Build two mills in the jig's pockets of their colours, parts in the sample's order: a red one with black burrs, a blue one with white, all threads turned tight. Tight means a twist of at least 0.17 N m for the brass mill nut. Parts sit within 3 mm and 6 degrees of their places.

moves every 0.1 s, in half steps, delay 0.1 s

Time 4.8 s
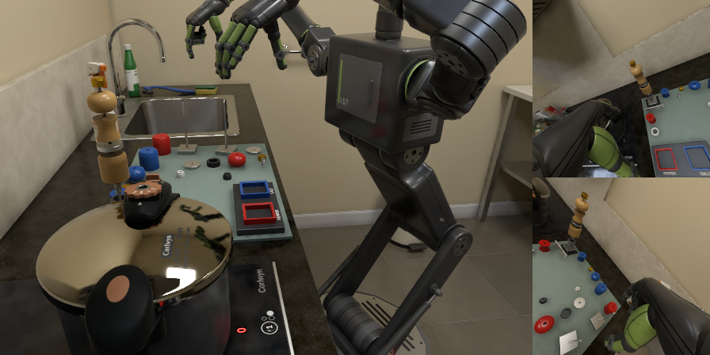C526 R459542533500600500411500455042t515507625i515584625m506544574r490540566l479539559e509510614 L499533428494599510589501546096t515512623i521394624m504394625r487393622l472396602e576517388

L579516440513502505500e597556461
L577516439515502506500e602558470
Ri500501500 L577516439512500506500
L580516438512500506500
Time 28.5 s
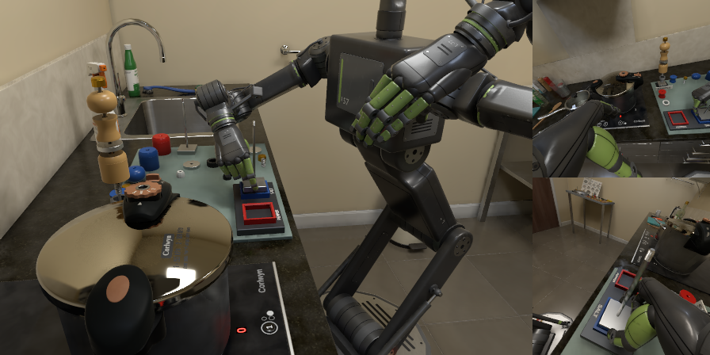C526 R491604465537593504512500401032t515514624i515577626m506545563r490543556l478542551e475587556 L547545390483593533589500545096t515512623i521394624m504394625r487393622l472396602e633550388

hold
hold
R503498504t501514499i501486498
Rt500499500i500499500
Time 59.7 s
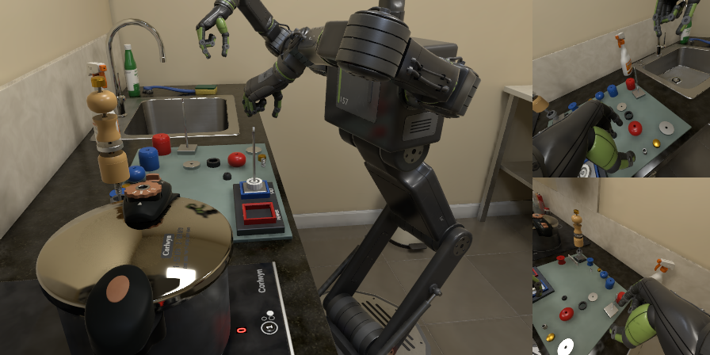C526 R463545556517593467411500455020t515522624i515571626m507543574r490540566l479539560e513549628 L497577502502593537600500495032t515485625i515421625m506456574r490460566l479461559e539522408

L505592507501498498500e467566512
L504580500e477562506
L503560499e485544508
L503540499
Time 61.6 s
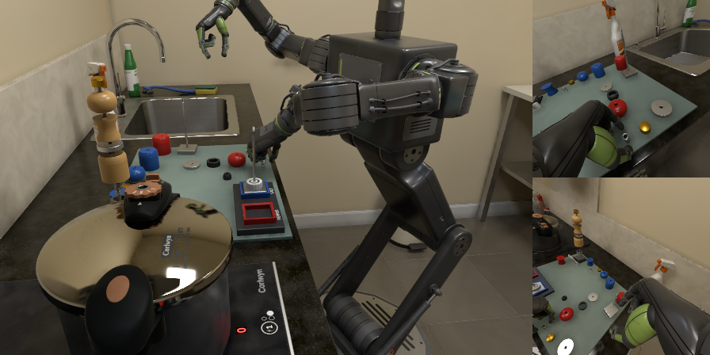C526 R463545556517593467411500455020t515522624i515571626m507543574r490540566l479539560e513549628 L498611509502593537600500496017t515475624i515431625m506456574r490460566l479461559e527547415

Lt501486496i501514496m500500497r500500497l500499498
Lt500497499i500503499m500500501r499500500l501500500
Lt500494499i500505499m500500499r500500499l500500499
Lt499504502i499495502m500500501r500500501l500500501
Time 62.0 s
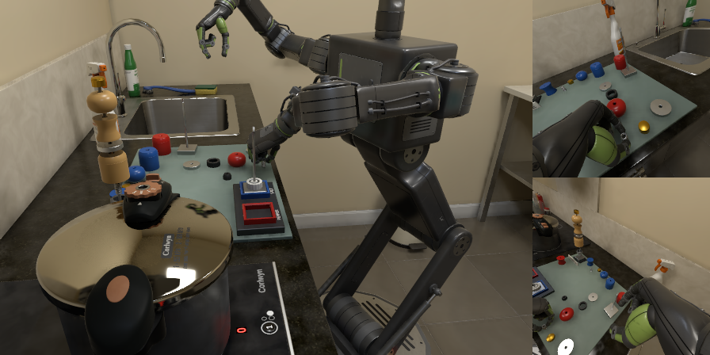C526 R463545556517593467411500455020t515522624i515571626m507543574r490540566l479539560e513549628 L498611509502593537600500496005t516467622i516439623m506457573r490460565l479461559e527547416

Lt499506502i499494502m500500501r500500501l500500501
hold
hold
Lt500494500i500505500
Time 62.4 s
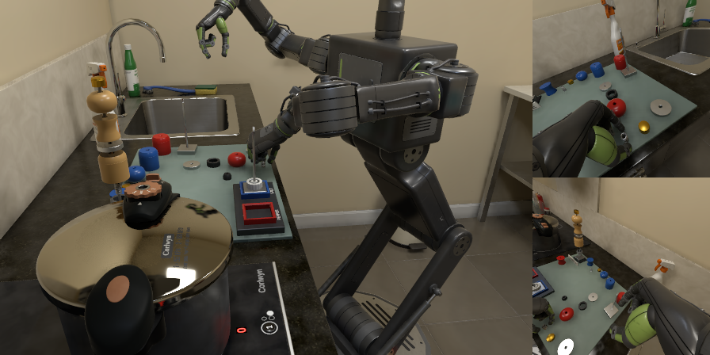C526 R463545556517593467411500455020t515522624i515571626m507543574r490540566l479539560e513549628 L498611509502593537600500496012t514472624i515434625m506457574r490460566l479461559e527547416

Li500505500
Lt500494500i500505500
Lt501495500i501505500
Lt501495500i501505500
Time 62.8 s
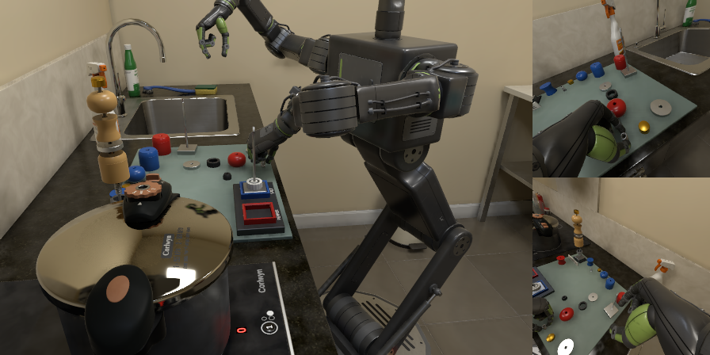C526 R463545556517593467411500455020t515522624i515571626m507543574r490540566l479539560e513549628 L498611509502593537600500496003t515466625i515439626m506457574r490460566l479461559e527547416

Lt500495500i501506500
Lt500496498i500504498
Lt501492497i501508497m500500497r500500497l500500498
L503488499t501491496i501509496l501500497
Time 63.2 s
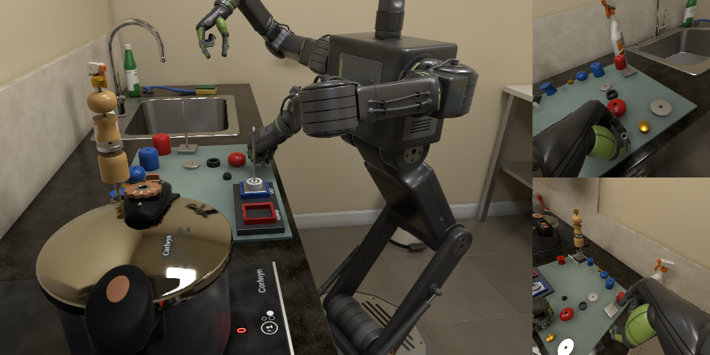C526 R463545556517593467411500455020t515522624i515571626m507543574r490540566l479539560e513549628 L498611509502593537600500496001t515464624i516441625m506456574r490460565l478461559e527547416

L503470499m500500497r500500497e500472504
L504446497m500500497r500500497l501499497e504452500
L504424497500504500500m500500497e512440495
L502410488500508500500t501491498i501508498m500500497r500500497l500500498e524432483
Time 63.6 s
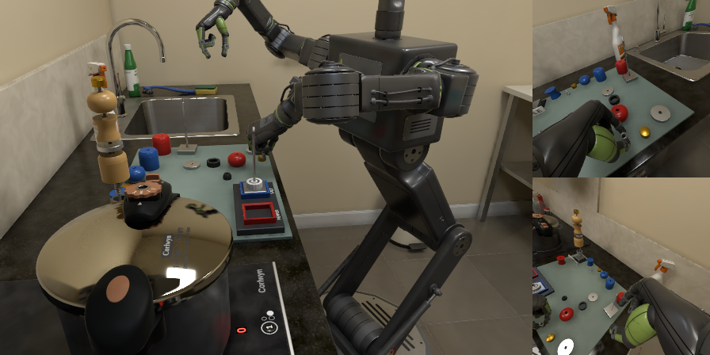C526 R463545556517593467411500455020t515522624i515571626m507543574r490540566l479539560e513549628 L498600508502593537600500495000t515464624i516442625m507456569r490460561l479460555e529538415

L500406473499510502500m500500497r500499497l500500498e538430470
L496412455502512501500e554438456
L494422438500512500500m500500497r500499498l500499498
L493432427500512500500
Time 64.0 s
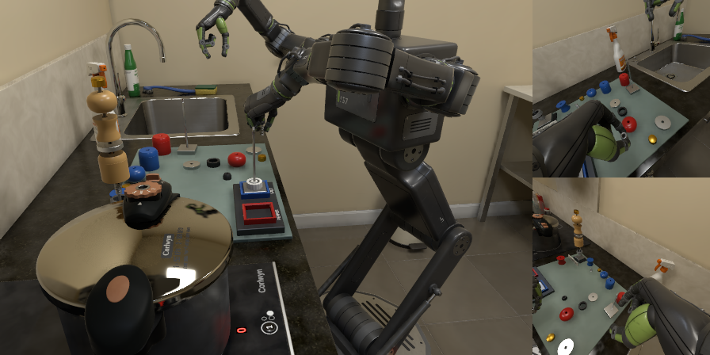C526 R463545556517593467411500455020t515522624i515571626m507543574r490540566l479539560e513548628 L497584501504593537599500488000t515464624i516441626m507456567r490459558l479460553e537527408

L493442419500512500500i502509497m500500497r500499498l500499498
L491450414500514500500
L492454412500514500500
L494458413500512500500i501509497m500499499r499499499
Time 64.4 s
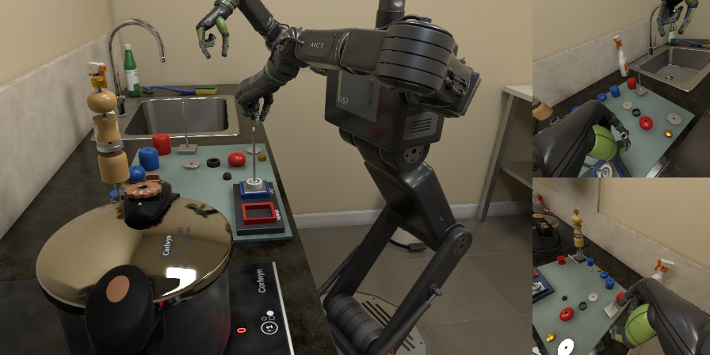C526 R463545556517593467411500455020t515522624i515571626m507543574r490540566l479539560e513549628 L495571483508593537598500478000t515464624i516442626m507456564r490458556l478459551e552523396

L493460415500512500500
L492466424500510500500
L495474436
L499488454497502501500
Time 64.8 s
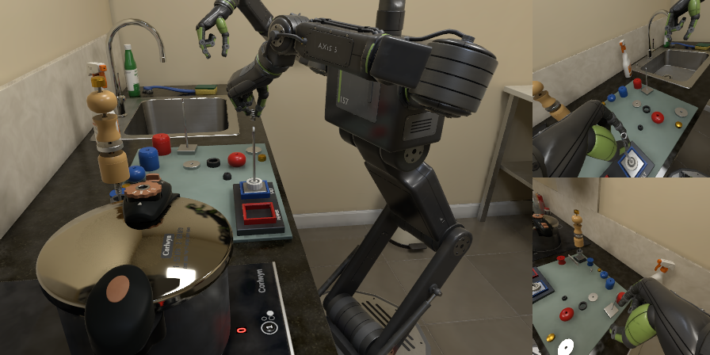C526 R463545556517593467411500455020t515522624i515571626m507543574r490540566l479539560e513549628 L493563466511593536596500471001t515464624i516442626m507455563r490457556l478459551e564528388

L501504476e512502495
L503508490e505500498
L502504496
L503500499
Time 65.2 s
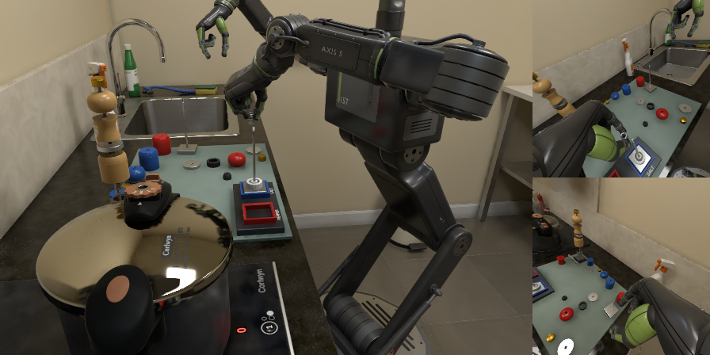C526 R463545556517593467411500455020t515522624i515571626m507543574r490540566l479539560e513549628 L492564461511593535596500471001t515464624i516442626m507455563r490457556l478459551e567529386

hold
hold
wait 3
L506498505
L509500514
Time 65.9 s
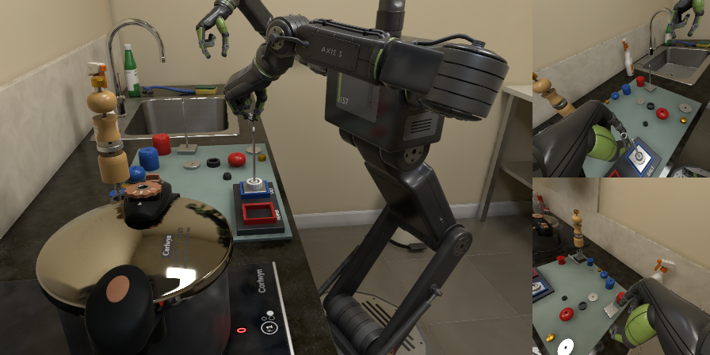C526 R463545556517593467411500455020t515522624i515571626m507543574r490540566l479539560e513549628 L492564461511593535596500471001t515464624i516442626m507455563r490457556l478459551e567529386

L509500514
L507500508
L507502504
L504508500
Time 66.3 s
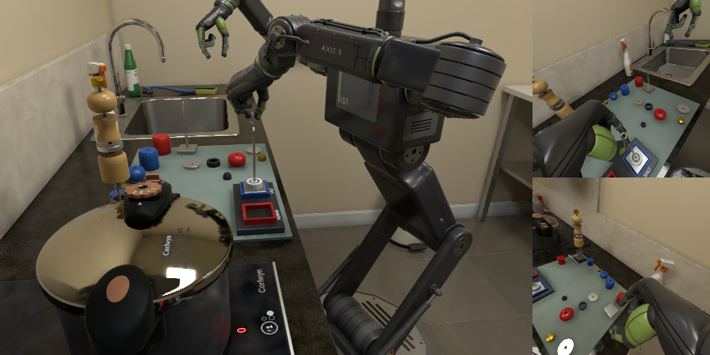C526 R463545556517593467411500455020t515522624i515571626m507543574r490540566l479539560e513549628 L493564464511593535596500471001t515464624i516442626m507455563r490457556l478459551e566529386

L503510499
L503512499
L503512499
L503514499
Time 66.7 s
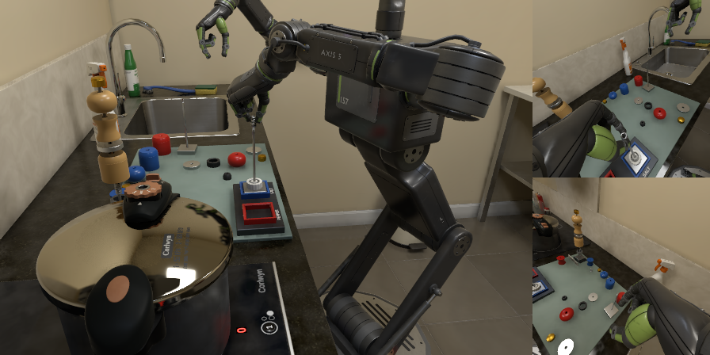C526 R463545556517593467411500455020t515522624i515571626m507543574r490540566l479539560e513549628 L493567464511593535596500471001t515464624i516442626m507455563r490457556l478459551e566530386

L503524499
L504538497
L504556497e500518496
L503572499
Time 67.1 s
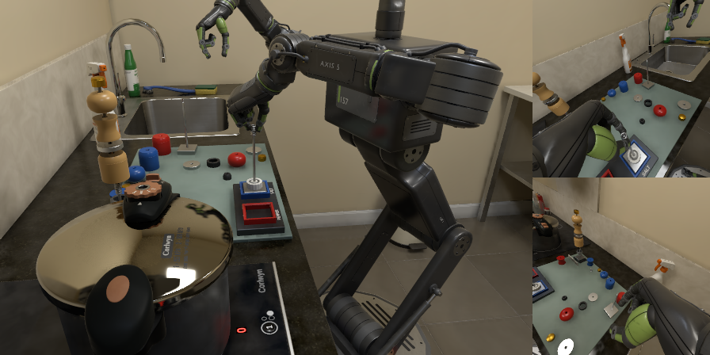C526 R463545556517593467411500455020t515522624i515571626m507543574r490540566l479539560e513549628 L493574464511593535596500471001t515464624i516442626m507455563r490457556l478459551e566533385

L503578499
L503578499
L504570497
L504556500
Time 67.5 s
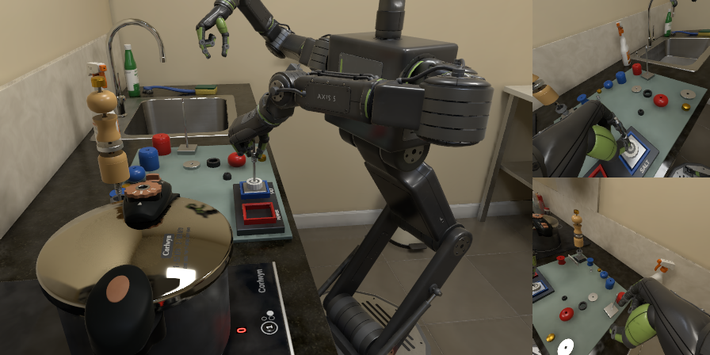C526 R463545556517593467411500455020t515522624i515571626m507543574r490540566l479539560e513549628 L493590464511593535596500471001t515464624i516442626m507455563r490457556l478459551e564539385

L504540500e496518500
L503528499t502491497e498506499
hold
L503502499
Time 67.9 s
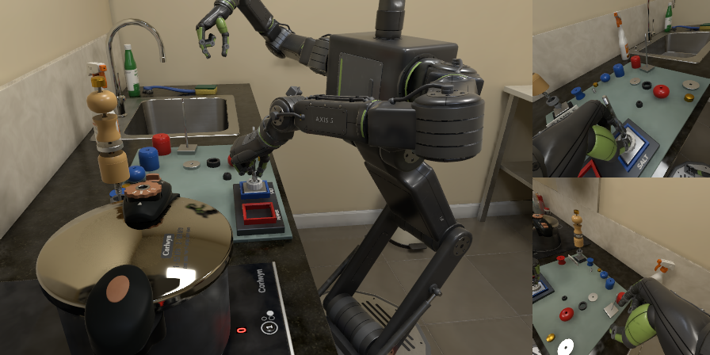C526 R463545556517593467411500455020t515522624i515571626m507543574r490540566l479539560e513549628 L493600464511593535596500471001t515464624i516442625m507455563r490457556l478459551e563544385

L503498499
hold
Rt501494501i500506500 Lt501493498i501506498
Rt501485501i500515500 Lt500498499i500502499
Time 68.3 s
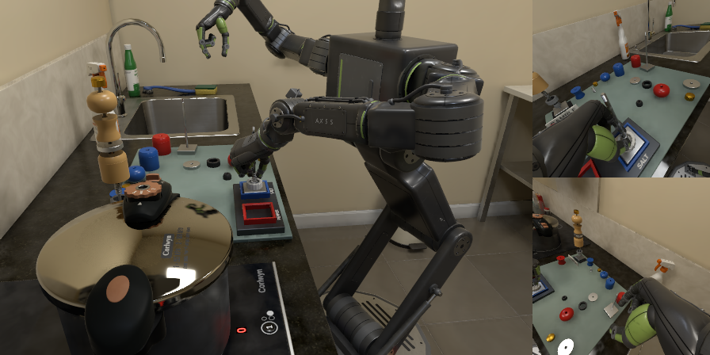C526 R463545556517593467411500455020t515522624i515571626m507543574r490540566l479539560e513549628 L493600464511593535596500471001t516464624i516442625m507455563r490457556l478459551e563544385

Rt500486500 L503496499t500501500i500499500
Lt500503500i500497500
Lt500505500i499495500
Lt500508500i499493500m500501505r500500503l500500503
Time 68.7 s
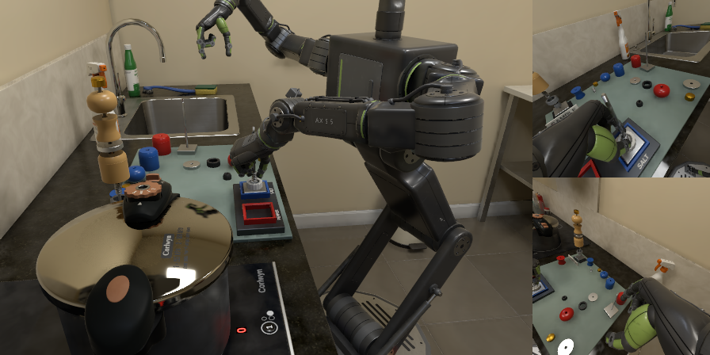C526 R463545556517593467411500455041t515508625i515586626m506543574r490540566l479539560e513549628 L493600464511593535596500471004t515466624i516440626m507455563r490457556l478459551e563544385

Lt500506500i499495500m500501504r500501504l500501503
Lm500501507r500502507l501502506
Lr500501504l501501503
Lm499499504r500499503l500500503
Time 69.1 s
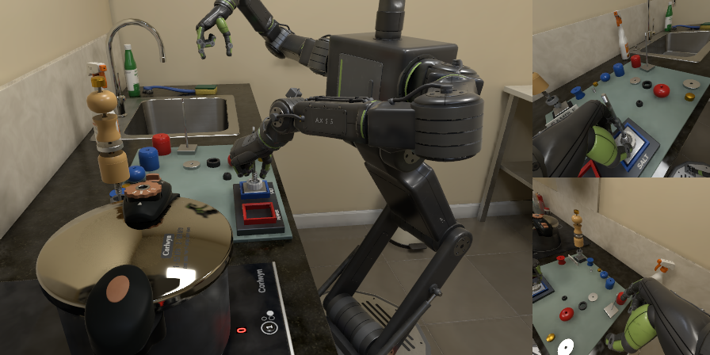C526 R463545556517593467411500455042t515507624i515586626m506543574r490540566l479539560e513549628 L493600464511593535596500471013t515473624i515433626m507457569r490459562l478460556e563544385

Lm499500502r500500502l500500502
Lm500500502r500500502
L502494496m500500502
L500478491m500500502r500500501l501500501
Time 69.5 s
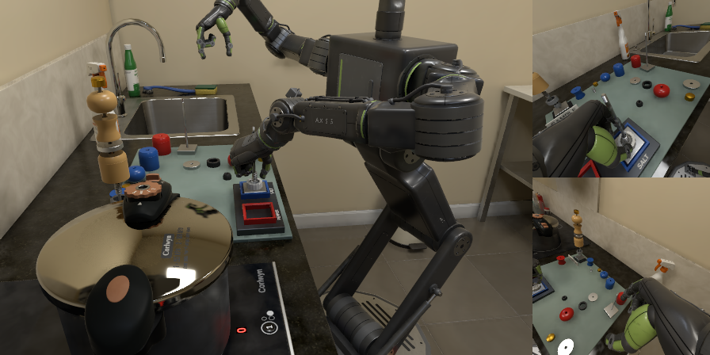C526 R463545556517593467411500455042t515507624i515586626m506543574r490540566l479539560e513549628 L493600464511593535596500471014t515473624i515433626m506457572r490459564l478460558e563544385

R502498496 L502460483m500500502r500501501
R490506485 L516448465500498500500
R473516470500498500500 L530442448500494500500r500501501
R454528454500496500500 L543442435500488500500l500501501
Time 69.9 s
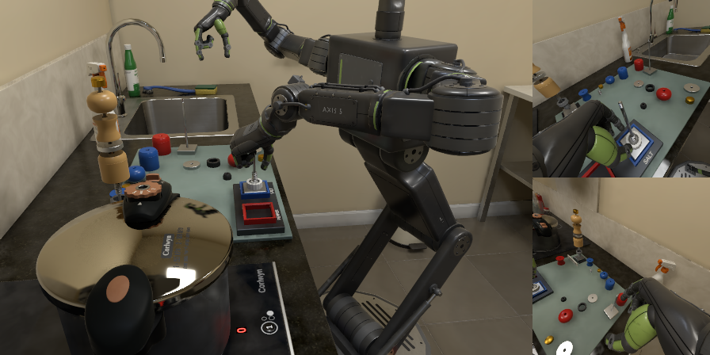C526 R461546554517593467411500455042t515507624i515586626m506543574r490540566l479539560e512549627 L495591458510593535596500472014t515473624i515433626m506457574r490460565l479460559e568541383

R440538442500494500500 L553442429500480500500
R432540435500494500500 L559446427500474500500e604488487
R431542433499492502500 L561450426500472500500e607496493
R433542433499492502500e445486458 L560452428501472498500e605508498
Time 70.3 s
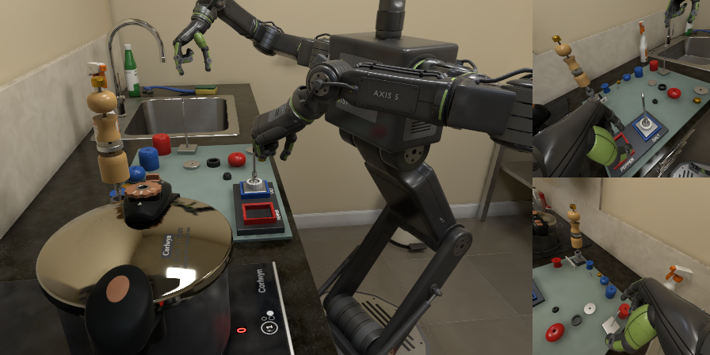C526 R444556539520593468414501450042t515507624i515586626m506543574r490540566l479539560e498545619 L508578441502593537600501491014t515473624i515433626m506457574r490460566l478461560e595538379

R431542434499492502500 L563452427501472498500e600512507
R431540434499492502500 L560450428500474500500
R429546433502492501500 L561450426500474500500
R431548434501492503500 L561450426501472498500
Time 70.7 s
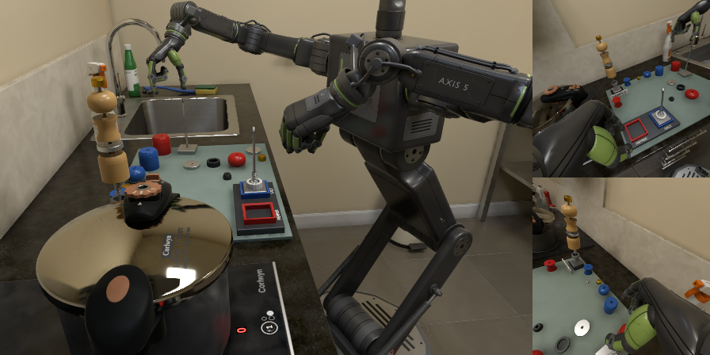C526 R428566525522593469417501444042t515507624i515586626m506543574r490540566l479539560e485544607 L521567424494593537599501512014t515473624i515433626m506457574r490460566l478461560e616542381

R435554439499492502500 L560450428501472498500
R445566449499494502500 L562450429498472499500
R458576460499494502500e472520454 L560450428498472499500
R475578478e485522472 L560450428501474498500
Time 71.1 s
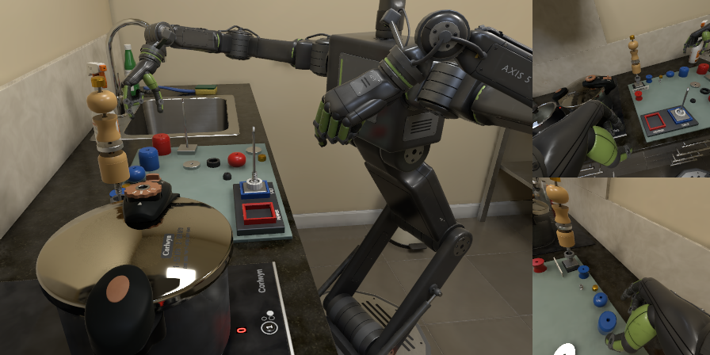C526 R415581513524593471421501439042t515507624i515586626m506543574r490540566l479539560e476547594 L533557408487593535594501534014t515473624i515433626m506457574r490460566l478461560e629548386

R490572493499498502500e494526490 L559452431501478498500
R500554500e498516499 L552456439498484499500
R504534502e503510504 L542462450
R502514501 L531472462500498500500
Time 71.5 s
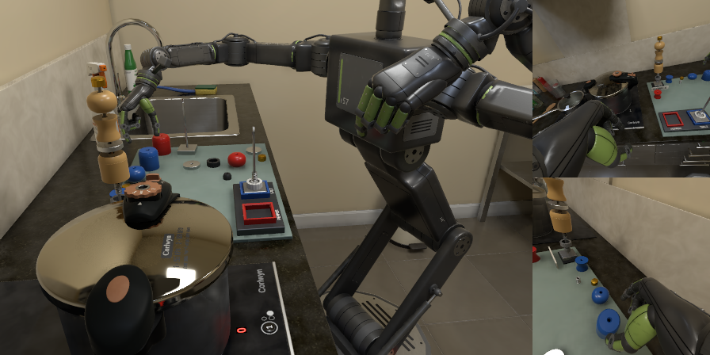C526 R414593512523593471421500439042t515507624i515586626m506543574r490540566l479539560e475551593 L544548396483593533589501545014t515473624i515433626m506457574r490460566l478461560e633551388

L519482476
L508490489
hold
L501498503
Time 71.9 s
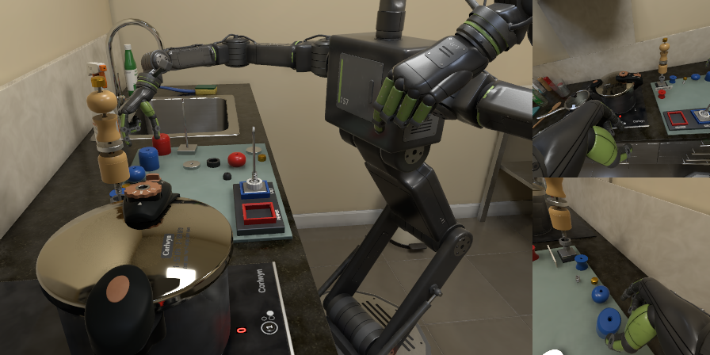C526 R414594511523593471421500439042t515507624i515586626m506543574r490540566l479539560e475552593 L547545391483592534589500545014t515473624i515433626m506457574r490460566l478461560e634551388

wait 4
R501498503
R500498504 L502498505
hold
L501498503
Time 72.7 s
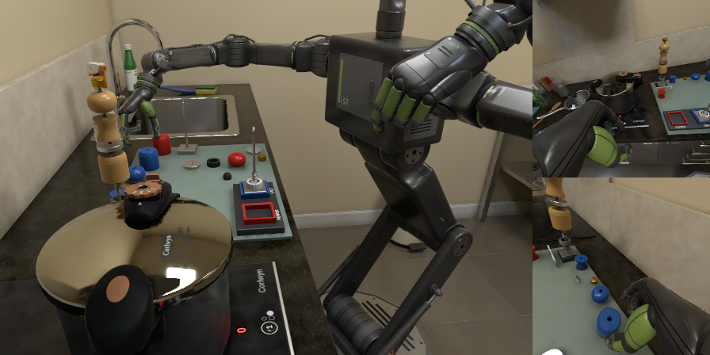C526 R414594512523593471421500439042t515507624i515586626m506543574r490540566l479539560e475552593 L547545391483593534589500545014t515473624i515433626m506457574r490460566l478461560e634551388

hold
hold
R507514499
R511530497
R512538495
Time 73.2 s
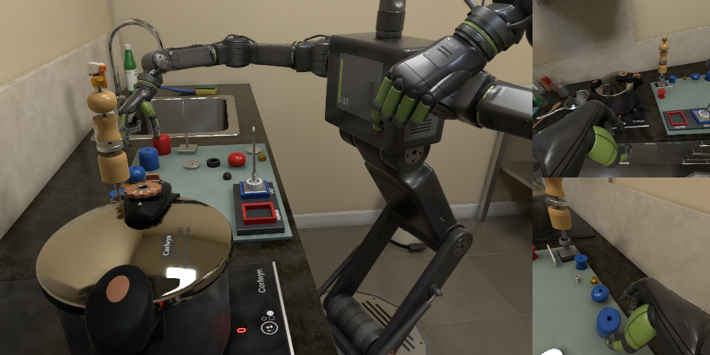C526 R415596511523593471421500439042t515507624i515586626m506543574r490540566l479539560e476553594 L547545391483593534589500545014t515473624i515433626m506457574r490460566l478461560e634551388

R512534495
R511530497
R508518497
R504508500
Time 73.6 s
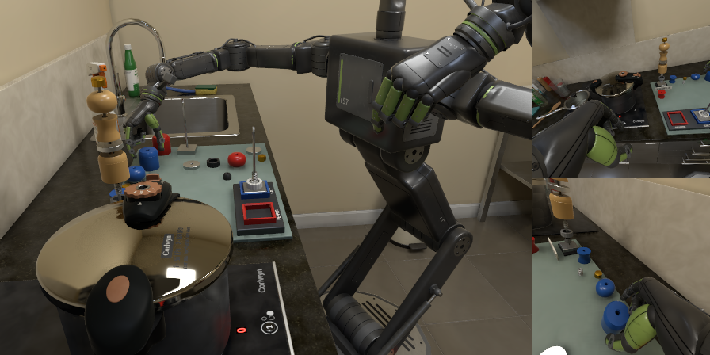C526 R416604510523593471421500439042t515507624i515586626m506543574r490540566l479539560e476555594 L547545391483593534589500545014t515473624i515433626m506457574r490460566l478461560e634551388

R502500501
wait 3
Rt500506500i500496500
hold
Ri500496500
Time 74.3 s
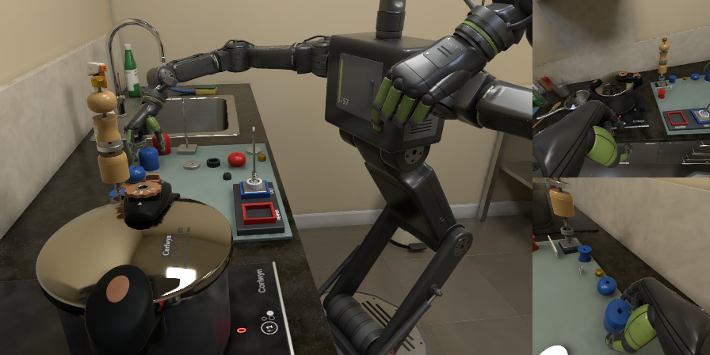C526 R417605510523593471421500439039t515510624i515584626m506543574r490540566l479539560e476555594 L547545391483593534589500545014t515473624i515433626m506457574r490460566l478461560e634551388

Rt500504500i500495500
hold
Rt500503500i500495500
Rt500503500
Rt501515498i501485498m500500498r500500498l500500498
Rt502525495i502475495m500500497r500500497
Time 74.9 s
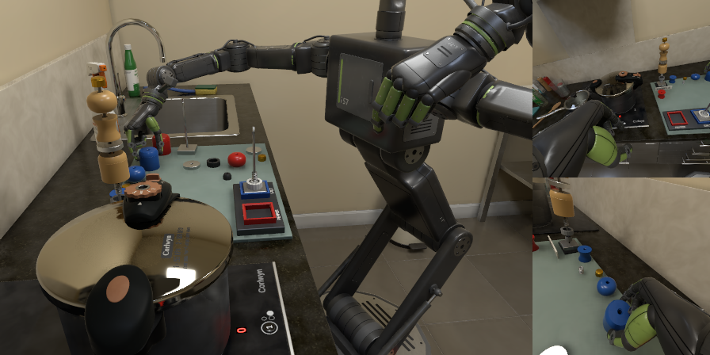C526 R417604510523593471421500439032t515514624i515579626m506543574r490540566l479539559e476555594 L547545391483593534589500545014t515473624i515433626m506457574r490460566l478461560e634551388

Rt502528494i503473493m500500497r500500497l501500497
R502488501t503530493i504470492m500500497r500500497
R502470501m500500497r500500497l501501498
R512454495500498500500m500500497r500500497l500500498
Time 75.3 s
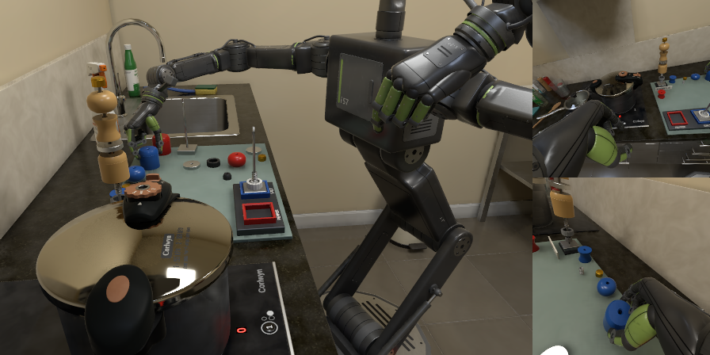C526 R417602510523593471421500439029t515516624i516577625m507543569r490540562l479539556e476555594 L547545391483593534589500545014t515473624i515433626m506457574r490460566l478461560e634551388

R533446484500496500500i502471492m500500497r500500497l500500498
R553442471500492500500
R567444463500486500500m500500497r500501497l500501498e499476502
R575446456500480500500e499476497
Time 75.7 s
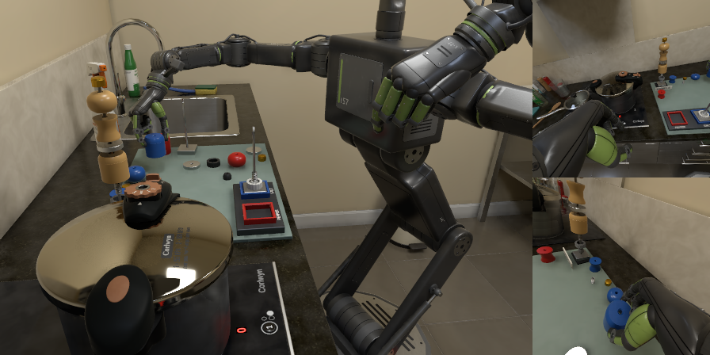C526 R427590504525593472425500434029t515516624i515577625m507544566r490540559l479540553e476550595 L547545391483593534589500545014t515473624i515433626m506457574r490460566l478461560e634551388

R579450453500478500500e496478491
R580452454500478500500m500501498r499501499l500501499
R580452454500478500500
R580452454500480500500
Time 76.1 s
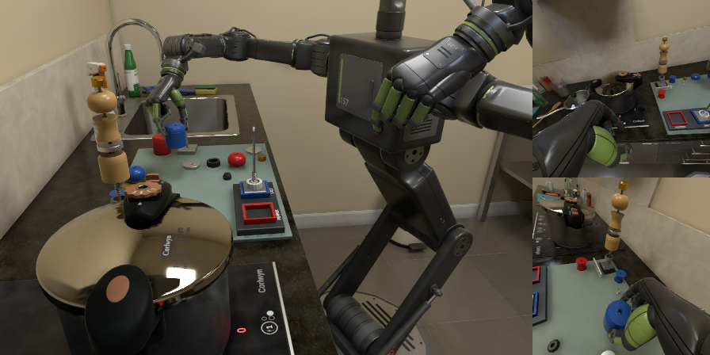C526 R445580493528593477437500422030t515516624i515577625m507544563r490541557l478541552e475546592 L547545391483593534589500545014t515473624i515433626m506457574r490460566l478461560e634551388

R580452454498480499500t502530492r500501499l500501499 L503498504
R580452454498478499500
R580452456500478500500
R578452455500480500500e486470457
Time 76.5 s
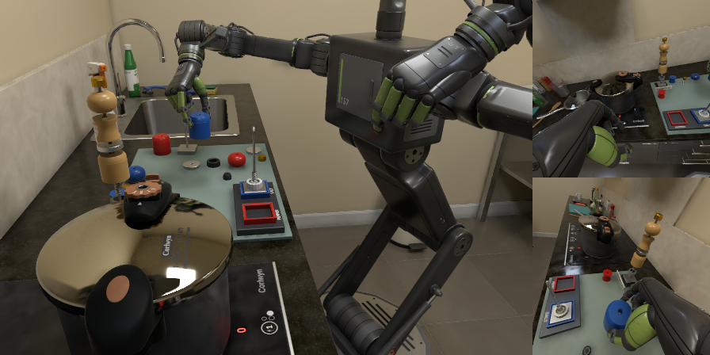C526 R463569482532593482451500413029t515516624i515577625m507545563r490542556l478542551e472542585 L547546391483593534589500545014t515473624i515433626m506457574r490460566l478461560e634551388

R580452454500480500500
R573456459500484500500
R563462465500490500500
R547470475
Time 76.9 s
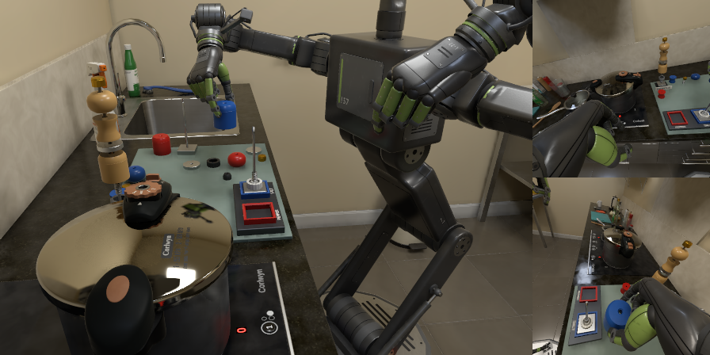C526 R479560472534593486462500408029t515516624i515577625m507545563r490542556l478542551e469535575 L547546391483593534589500545014t515473624i515433626m506457574r490460566l478461560e634551388

R533478484498498499500
R520488492
R507494499
hold
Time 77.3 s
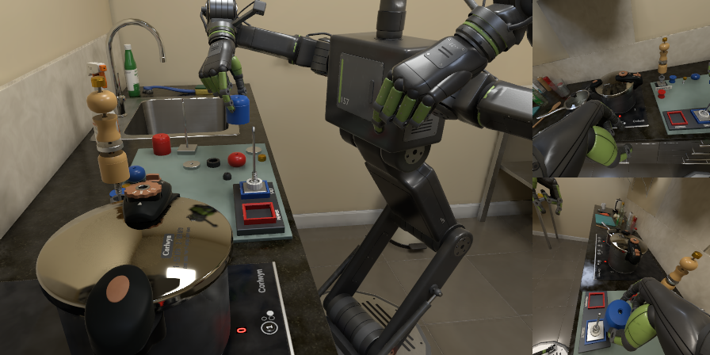C526 R484557469534593486462500407029t515516624i515577625m507545563r490542556l478542551e469533572 L547546391483593534589500545014t515473624i515433626m506457574r490460566l478461560e634551388

hold
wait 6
R500498504t501529493m500501500r500501500
hold
hold
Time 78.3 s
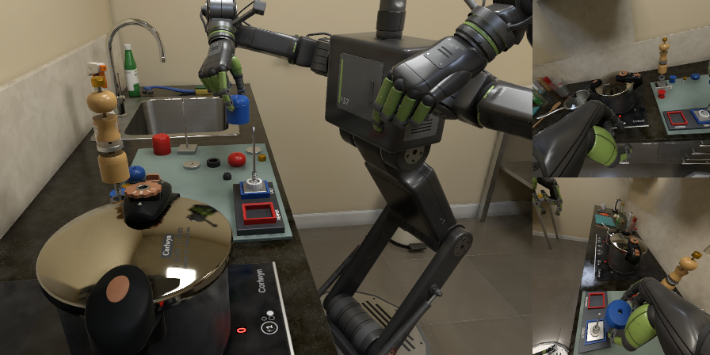C526 R483557469534593486462500407030t515516624i515577625m507545563r490543556l478542551e469533572 L547546391483593534589500545014t515473624i515433626m506457574r490460566l478461560e634551388

hold
R517498498
R532500490
R534500486e500484482
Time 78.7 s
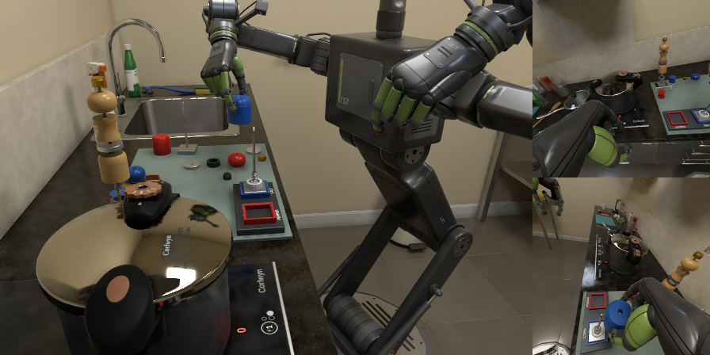C526 R486557469534593486462500407030t514516624i515577625m507545563r490543556l478542551e469533571 L547546391483593534589500545014t515473624i515433626m506457574r490460566l478461560e634551388

R528500490
R523498494
R517500498
R509504500
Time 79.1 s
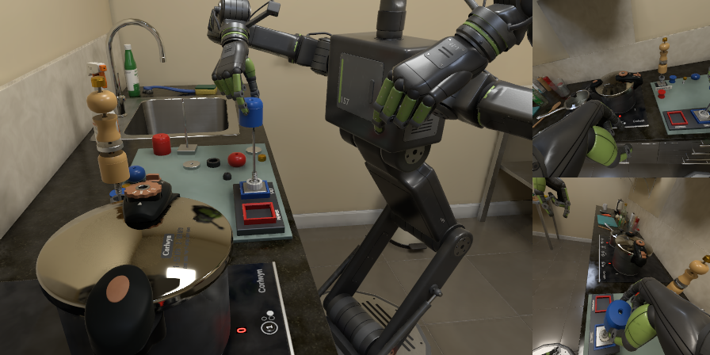C526 R492558466534593486463500407030t514516624i515577625m507545563r490543556l478542551e469531568 L547546391483593534589500545014t515473624i515433626m506457574r490460566l478461560e634551388

R504510502
R501518503
R501528503
R501534503
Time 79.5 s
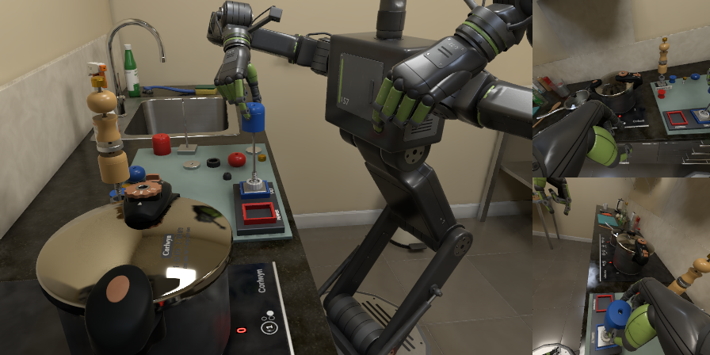C526 R492561465534593486462500407030t514516624i515577625m507545563r490543556l478542551e469532568 L547546391483593534589500545014t515473624i515433626m506457574r490460566l478461560e634551388

R503534504
R502526505
R500518504
R501516503
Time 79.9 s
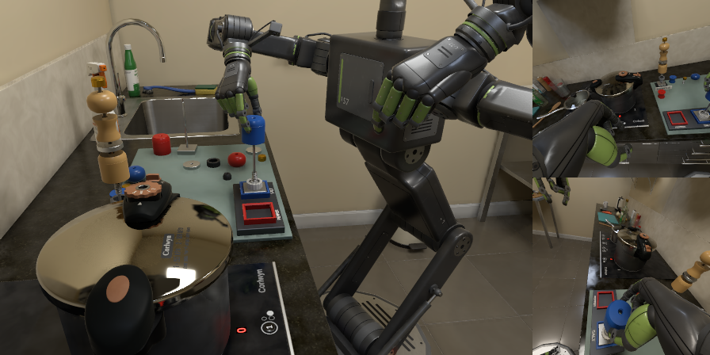C526 R492568465534593486462500407030t514516624i515577625m507545563r490543556l478542551e468536568 L547546391483593534589500545014t515473624i515433626m506457574r490460566l478461560e634551388

R501516503
R501514503
R501516503
R501526503
